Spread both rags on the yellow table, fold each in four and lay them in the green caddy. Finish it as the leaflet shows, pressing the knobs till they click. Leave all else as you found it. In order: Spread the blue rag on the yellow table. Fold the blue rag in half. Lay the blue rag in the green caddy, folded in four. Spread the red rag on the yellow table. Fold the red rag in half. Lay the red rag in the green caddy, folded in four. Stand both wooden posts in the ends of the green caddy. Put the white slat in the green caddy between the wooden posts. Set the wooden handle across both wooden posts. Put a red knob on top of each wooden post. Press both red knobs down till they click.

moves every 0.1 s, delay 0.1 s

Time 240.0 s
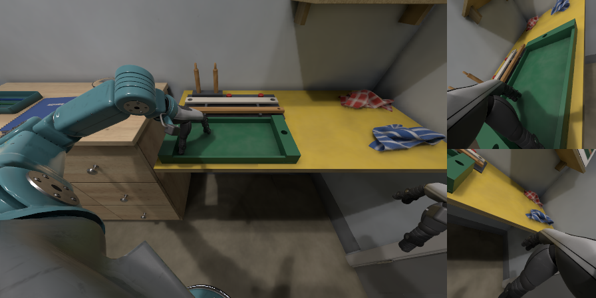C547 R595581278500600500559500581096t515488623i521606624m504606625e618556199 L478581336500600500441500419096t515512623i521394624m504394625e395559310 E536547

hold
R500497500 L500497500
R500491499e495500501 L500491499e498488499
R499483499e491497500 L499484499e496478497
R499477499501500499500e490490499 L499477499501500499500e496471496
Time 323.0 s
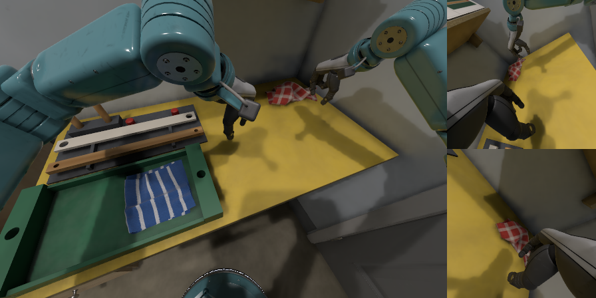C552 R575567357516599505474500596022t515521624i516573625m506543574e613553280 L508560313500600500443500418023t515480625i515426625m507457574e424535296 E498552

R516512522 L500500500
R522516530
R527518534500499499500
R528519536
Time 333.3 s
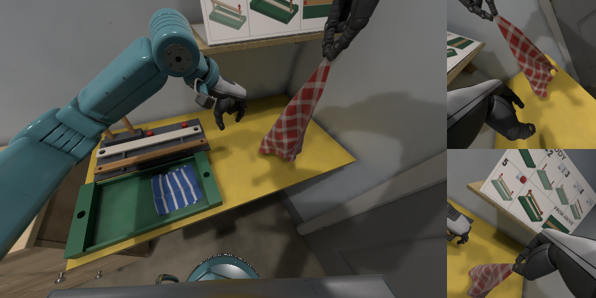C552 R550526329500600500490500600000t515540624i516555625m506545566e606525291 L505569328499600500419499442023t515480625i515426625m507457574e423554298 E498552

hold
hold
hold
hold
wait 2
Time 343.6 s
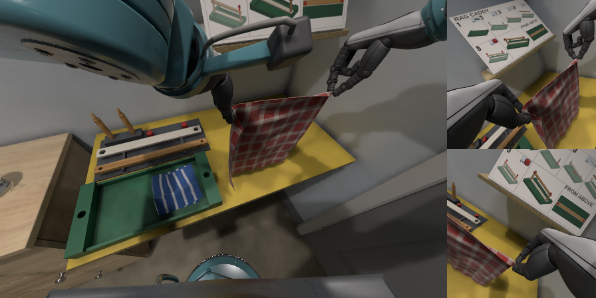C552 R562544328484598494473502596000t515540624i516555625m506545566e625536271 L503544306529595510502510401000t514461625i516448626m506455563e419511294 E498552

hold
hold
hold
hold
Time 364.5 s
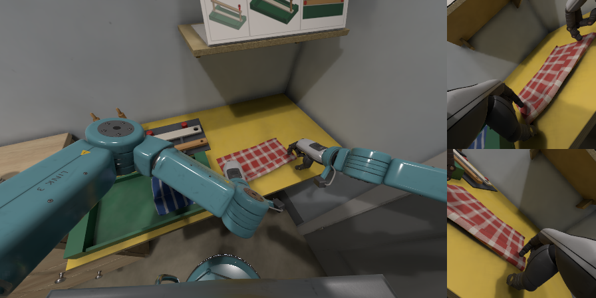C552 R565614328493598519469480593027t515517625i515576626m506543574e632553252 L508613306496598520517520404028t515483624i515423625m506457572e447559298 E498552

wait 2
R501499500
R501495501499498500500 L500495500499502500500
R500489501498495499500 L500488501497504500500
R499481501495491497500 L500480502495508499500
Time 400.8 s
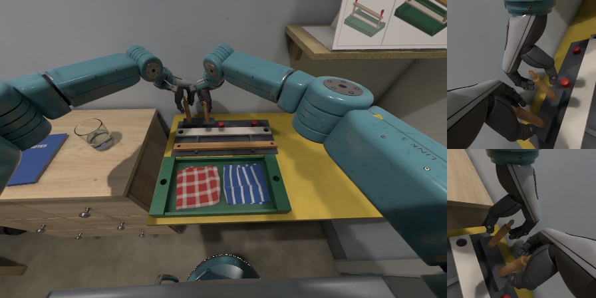C552 R482591377500600500453500588039t515520624i521574625m504574625e546542305 L463591376500600500459500409040t515481624i521426625m504425625e410539295 E498552

R500500500 Lt500495501i501503501m500503501
hold
Lt500494501
Lt501492500i500503501m500503501
Lt501492499i500503500
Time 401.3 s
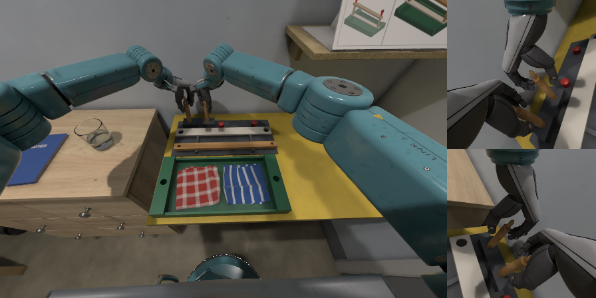C552 R482591377500600500453500588039t515520624i521574625m504574625e546542305 L463591376500600500459500409032t515475625i522429626m504428626e410539295 E498552

Li500503500m500503501
Li500504500m500504500
Lt500498500m500504500
Li500504499m500505499
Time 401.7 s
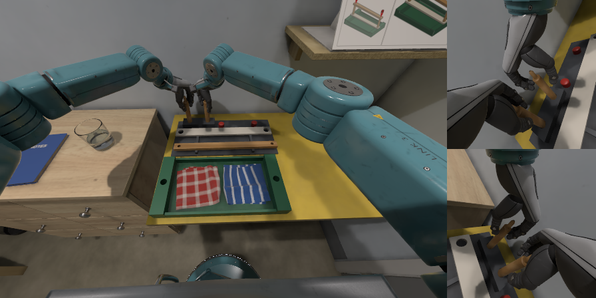C552 R482591377500600500453500588039t515520624i521574625m504574625e546542305 L463591376500600500459500409022t516469624i522432627m504431627e410539295 E498552

Li500505499m500505499
Li500505499m500505499
Lm500504499
Rt501507500i500497500m500497500
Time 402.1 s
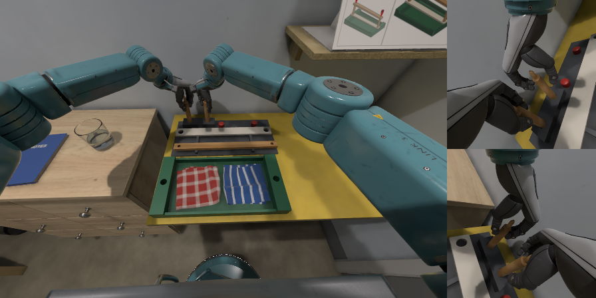C552 R482591377500600500453500588039t515520624i521574625m504574625e546542305 L463591376500600500459500409016t516468625i522437626m504438626e410539295 E498552

Rt501506501i501497501m500497501 Li499503500
Rt501506500 Lt499499500m500502500
Rt501507500i501497501m500497501 Lt499499499i498504499m500503499
Rt501508499 Li499506498m500504499
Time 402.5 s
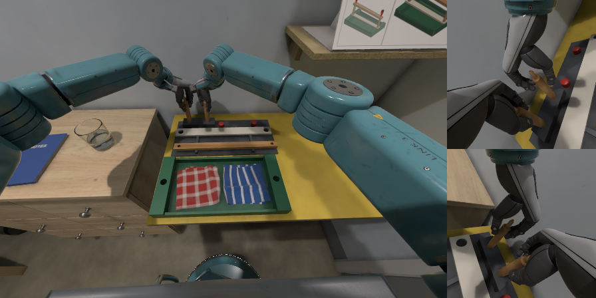C552 R482591377500600500453500588031t516525625i522572626m504572626e546542305 L463591376500600500459500409015t516469625i521438626m504440626e410539295 E498552

Ri500497500m500497500 Lt499498499
Rt500503500i500496500m500497500
Rm500497500
Ri500496500m500497500
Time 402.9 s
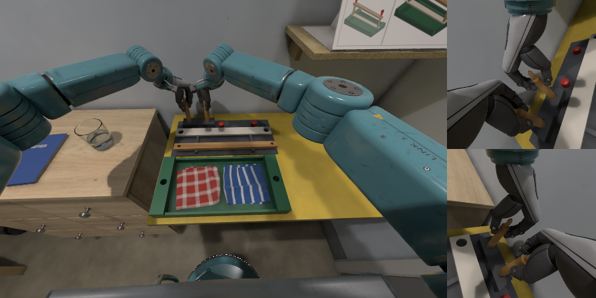C552 R482591377500600500453500588020t517533624i522567627m504568626e546542305 L463591376500600500459500409015t515471625i520441625m504442625e410539295 E498552

Ri499495499m500496500
Ri499495499m500496500
Ri499495499m500496499
Rm500495499
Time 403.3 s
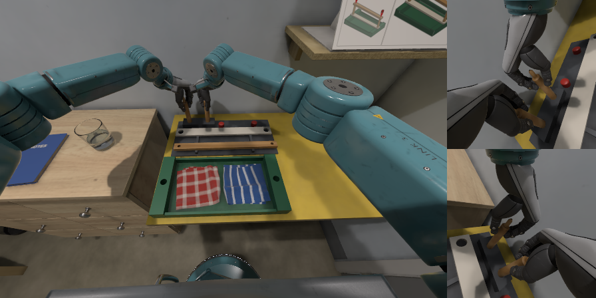C552 R482591377500600500453500588015t517532625i521562626m504564626e546542305 L463591376500600500459500409015t515471625i520441625m504442625e410539295 E498552

R500499500i500496499 L500499500
R500495500t499500499i500495499m500496499 L500495500
R500488500m500495498 L500488500
R500479500t499502499m500495498 L500479500e500487500
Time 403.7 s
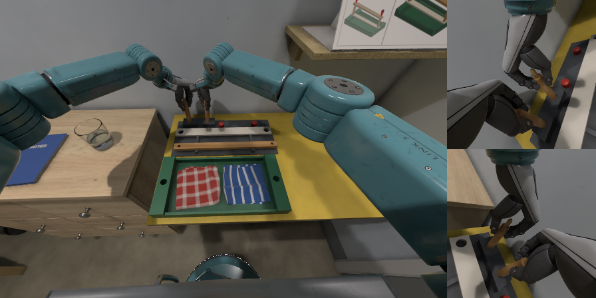C552 R482590377500600500453500588014t516531625i521559625m504561626e546541305 L463590376500600500459500409015t515471625i520441625m504442625e410538295 E498552

R501472499t499505499i501499499 L500471499e499483499
R505466493500499500500t499508499i501502500e514480502 L500466493500501500500e494482496
R512466486500498500500e529480503 L499466485500503500500e488483492
R523478475500496500500e547487503 L496478473500505500500
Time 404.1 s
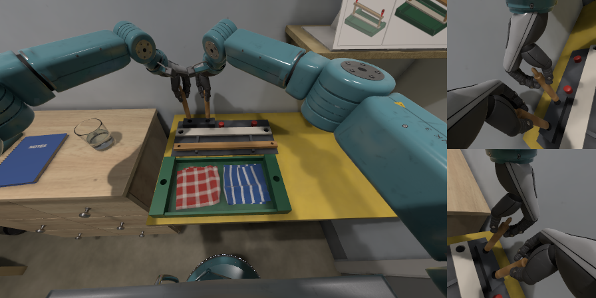C552 R484577375500600500452500588013t516531625i522559625m504559625e549535306 L463577374500600500458500409015t515471625i520441625m504442625e409532295 E498552

R530492464500494500500t499503499i499501500m501500500 L495492463500506500500
R534500459499493500500t498504498i499500500 L494500458499507500500
R535501458499492500500t498505498m501499499 L494500457499508500500
R535501458499491500500t499506498m501497498 L494501457499509500500
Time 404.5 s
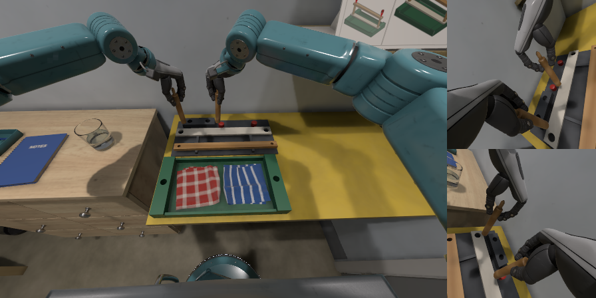C552 R496573360500600501445500583014t515532624i521560625m504562626e571532306 L460574359500600501450500413015t515471625i520441625m504442625e398529288 E498552

R534501459499489500500i500498500m500495498e550501484 L494501458499510500500
R534502459499488500500t500506499i500497500 L494502458499511500500
R535502459499488500500 L494502458500512500500e477499476
R535503459499488500500 L494502457499512500500
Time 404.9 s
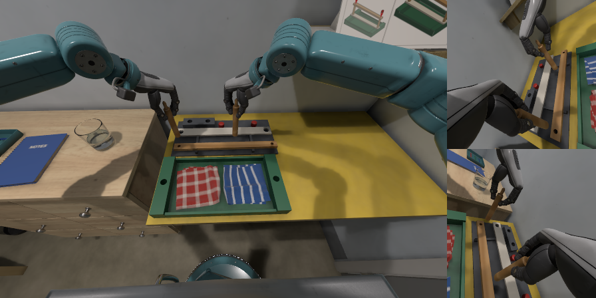C552 R511574343500600501433499574013t514532624i521559626m504562626e593533300 L458574341500600501438500422015t515471625i520441625m504442625e387531279 E498552

R534502459499488500500 L494501457499512500500
R534502459499488499500 L494502458499512500500
R534502459499488499500 L494502458499512500500
R534502459499488500500 L495502458499512500500
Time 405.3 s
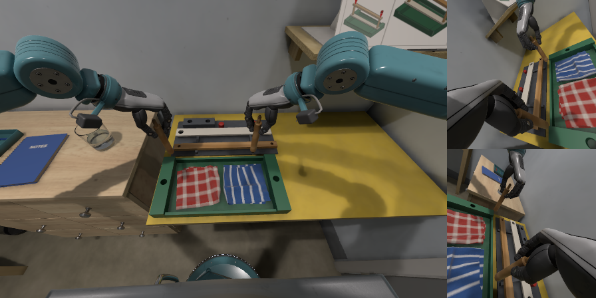C552 R526575325500600501421500561013t514532624i521559626m504561626e611535288 L455575323500600501425500434015t515471625i520441625m504442625e378531268 E498552

R534503459499488500500 L495502459499512499500
R532506463499489500500 L495506462499511500500
R527510468499490500500 L495510467499509500500
R516512481499494500500 L497512480500506500500
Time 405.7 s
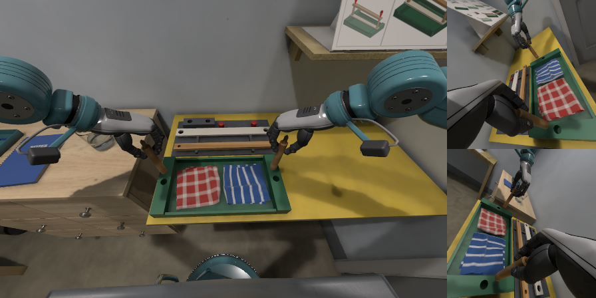C552 R540577309500600501412499548013t514532624i521559626m504561626e625537271 L453577306500600500415500447015t515471625i520441625m504442625e372534257 E498552

R506512493 L499512492
R501508499 L500508499499501500500
R500503500
L500500500
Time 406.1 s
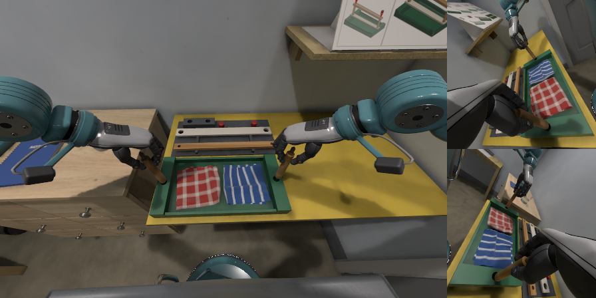C552 R543581306500600500410500544013t514532624i521559626m504561626e629539264 L453580302500600500413500450015t515471625i520441625m504442625e370535253 E498552

hold
hold
R500501500 L500501501
L500501501500500501500
R500502500500499501500 L501502501500500502500
